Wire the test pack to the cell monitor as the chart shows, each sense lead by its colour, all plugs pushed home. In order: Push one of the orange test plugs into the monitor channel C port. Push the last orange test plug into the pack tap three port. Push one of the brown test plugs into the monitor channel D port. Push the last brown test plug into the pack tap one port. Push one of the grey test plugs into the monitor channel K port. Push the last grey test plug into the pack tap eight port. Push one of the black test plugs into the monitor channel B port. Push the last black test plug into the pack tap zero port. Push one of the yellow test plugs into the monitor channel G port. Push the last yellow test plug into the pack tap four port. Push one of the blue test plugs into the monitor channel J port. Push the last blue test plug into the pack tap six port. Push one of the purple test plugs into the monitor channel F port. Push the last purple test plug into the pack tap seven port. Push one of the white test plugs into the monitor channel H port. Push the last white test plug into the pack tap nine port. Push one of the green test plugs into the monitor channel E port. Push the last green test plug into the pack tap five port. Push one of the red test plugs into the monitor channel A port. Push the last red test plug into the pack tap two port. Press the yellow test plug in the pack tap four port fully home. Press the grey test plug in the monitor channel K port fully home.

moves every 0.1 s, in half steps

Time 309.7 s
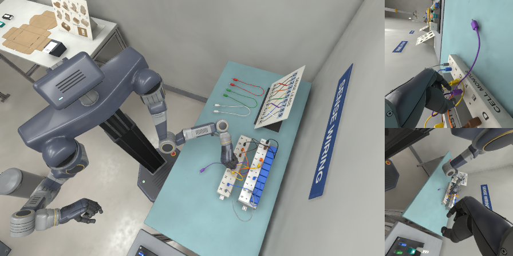C564 R378716258547582467558500581014t515526624i515568625m506543574r490540566l478539559e304728286 L527782325561571465550500587012t515472625i515434626m507457574r490459566l479461559e439751350

hold
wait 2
Lt500495500i501506500
Li501507500
Lt500495500i501507500
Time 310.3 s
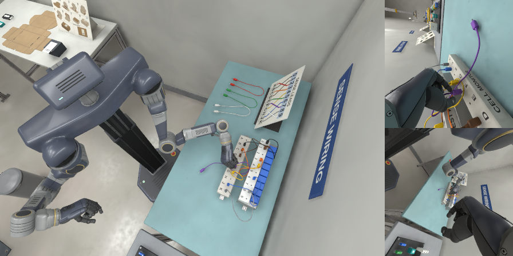C564 R378716258547582467558500581014t515526624i515568625m506543574r490540566l478539559e304728286 L527782325561571465550500587005t515468625i516440626m507457574r490459566l479461559e439751350

Lt500495500i501507500
Lt500495500i501507500
L499500502t500495500i500502499
Lt500496499i501507498
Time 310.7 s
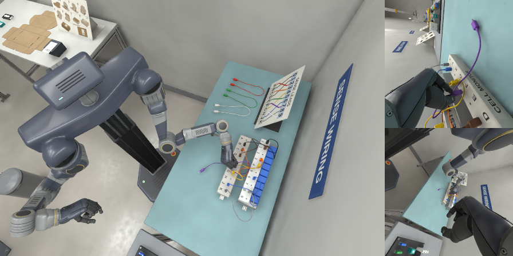C564 R378716258547582467558500581014t515526624i515568625m506543574r490540566l478539559e304728286 L527781325561571465550500587000t515464625i516445626m507457574r490459566l479461559e439751350

L501506503t501490497i502513496m500500499r500500498l500500499
L502510505m500500498l500500498
L503514508t501488496i502511496m500500497r500500497
L503518508t501487496i502512496m500500497l501500498
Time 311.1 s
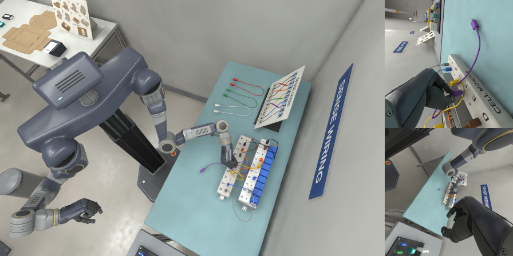C564 R378716258547582467558500581014t515526624i515568625m506543574r490540566l478539559e304728286 L527782325562570464550500587000t515464625i517448626m507457571r490459563l478461557e439751350

L503520508t501486495i502513495r500500498
L505522509t502484495i503515494m500500498r500499498l500499498
L505522509t502483495i503517494
L505520509t502483494i503519492m500500498
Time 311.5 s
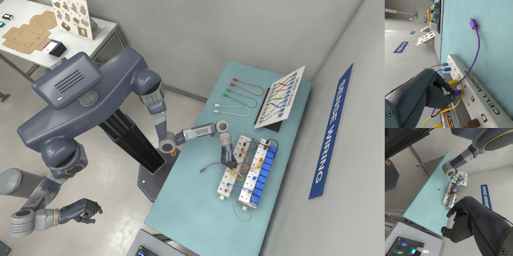C564 R378716258547582467558500581014t515526624i515568625m506543574r490540566l478539559e304728286 L528783325562570464550501587000t516462625i519447626m507456569r490459561l478460555e440751351

L505520513t501482494i501520492r500500499
Lt501481493i501521491
Lt503481493i504523491m500500499r500500498l501500499
L508518512t503480492i504524490
